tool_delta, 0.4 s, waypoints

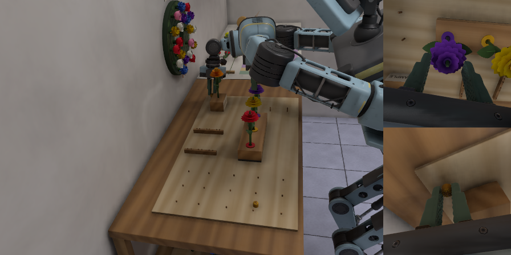R 23 705 1423, -11 97 -22, 91 1 -42, 14. L 183 550 1153, 0 100 0, -40 0 -92, 46. Base. Camera 1545, -5 53 85, 99 10 0

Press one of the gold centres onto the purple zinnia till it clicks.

R476503411496502484486 L505518461500500495501
